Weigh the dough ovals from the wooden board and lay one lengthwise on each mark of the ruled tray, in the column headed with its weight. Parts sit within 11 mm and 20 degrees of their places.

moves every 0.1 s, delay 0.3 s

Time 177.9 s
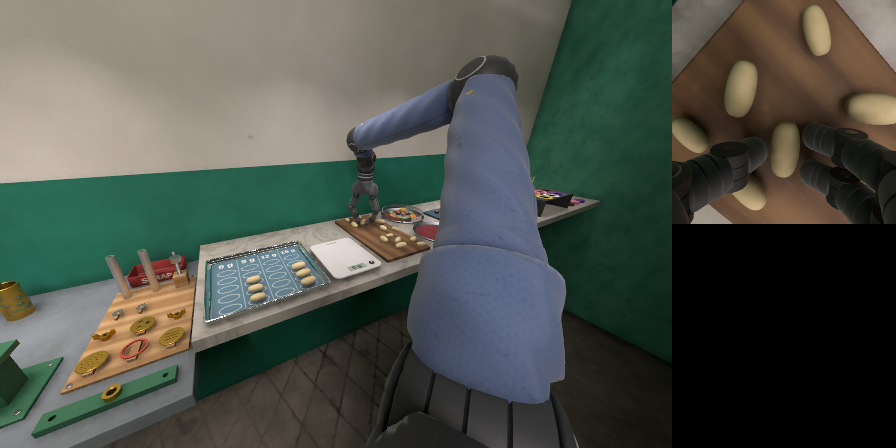C523 R530591483500600500593500463019t500479677i515521678m485521678e573480380 E444522

Rt500505498i500497499m500497499
R500494498m500498499
R499484497t500506499i500496499m500496499
R496477487501502500500
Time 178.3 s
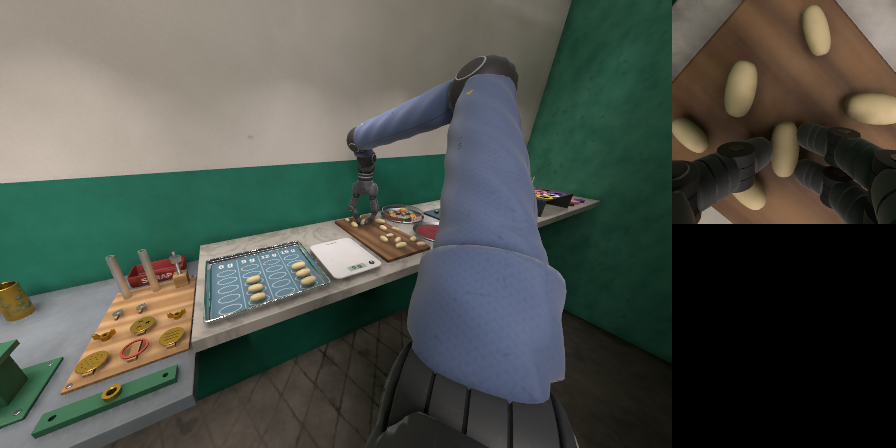C523 R530591483500600500593500463016t500480677i515519679m485519678e573480380 E444522

R490477471501505500500
R486481458500507500500
R484486453499507500500
R483491452499507500500
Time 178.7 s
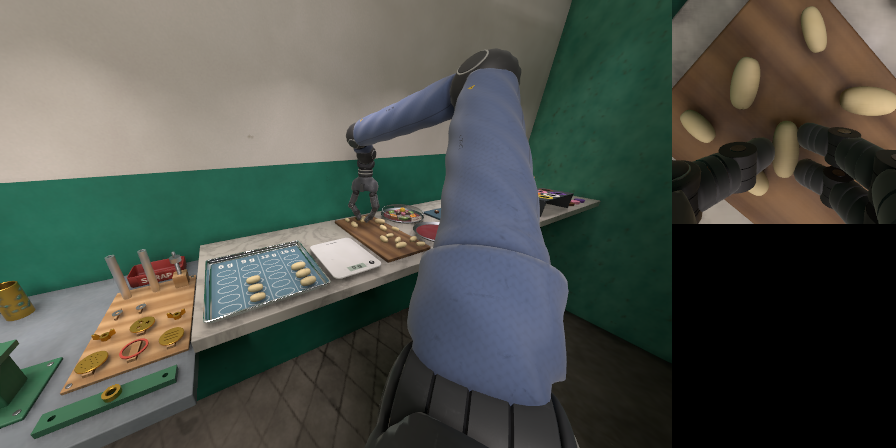C523 R529585479500600501592500461015t500482677i515519679m485519678e576476375 E444522

R482494451499507500500
R482495451499507500500e514494485
R482496450499507500500e508488483
R482497450499508500500e510492485
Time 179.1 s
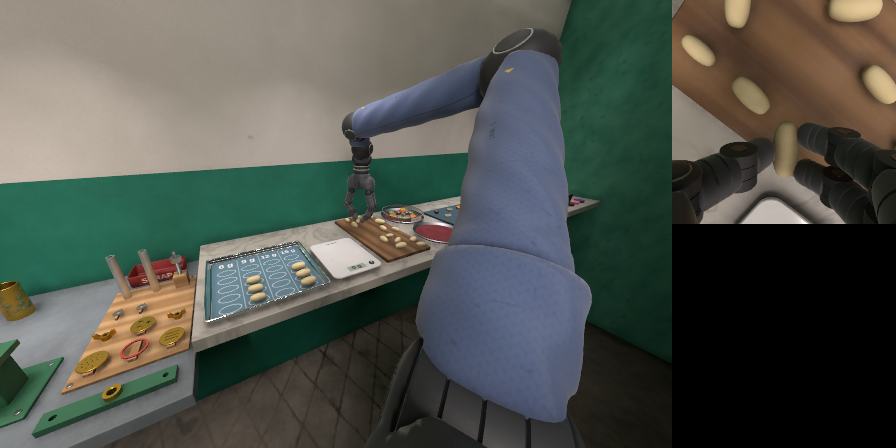C523 R520580457500600502587500451014t500482677i515519679m485519678e585473367 E444522

R483500450499508500500
R483503451499507501500
R482505451498507501500
R484510456498507500500
